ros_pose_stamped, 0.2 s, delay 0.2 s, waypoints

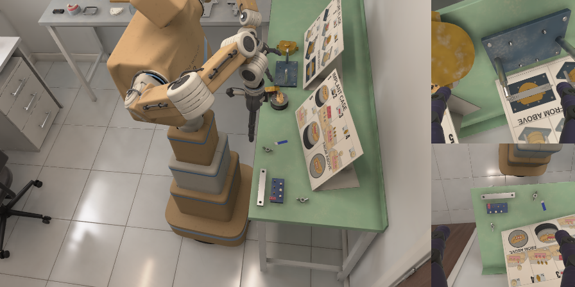R 358 -197 436, 0 0 -100, 0 100 0, 126, tips 0 -74 146, 0 74 147. L 331 364 130, 52 13 -85, 9 97 21, 126, tips 0 75 146, 0 -74 147. Base. Camera 528 -909 1384, -24 52 -82, 96 25 -12
right_pose: {position: {x: 0.3580, y: -0.1971, z: 0.4357}, orientation: {x: 0.000, y: -1.000, z: 0.000, w: 0.001}}
right_gripper: {position: 0.1261}
right_thumb: {thumb_x: 0.0000, thumb_y: -0.0744, thumb_z: 0.1461}
right_index: {index_x: 0.0000, index_y: 0.0736, index_z: 0.1467}
left_pose: {position: {x: 0.3312, y: 0.3637, z: 0.1299}, orientation: {x: 0.073, y: 0.958, z: 0.087, w: 0.264}}
left_gripper: {position: 0.1261}
left_thumb: {thumb_x: 0.0000, thumb_y: 0.0748, thumb_z: 0.1459}
left_index: {index_x: 0.0000, index_y: -0.0739, index_z: 0.1466}
base: {forward: 0.0000, left: 0.0000, turn_left: 0.000}

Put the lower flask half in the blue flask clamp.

right_pose: {position: {x: 0.3580, y: -0.1972, z: 0.4357}, orientation: {x: 0.000, y: -1.000, z: -0.001, w: 0.000}}
left_pose: {position: {x: 0.3223, y: 0.3453, z: 0.1194}, orientation: {x: -0.119, y: 0.941, z: 0.039, w: 0.315}}
left_thumb: {thumb_x: 0.0000, thumb_y: 0.0744, thumb_z: 0.1465}
left_index: {index_x: 0.0000, index_y: -0.0738, index_z: 0.1466}
base: {forward: 0.0006, left: -0.0002, turn_left: -0.001}
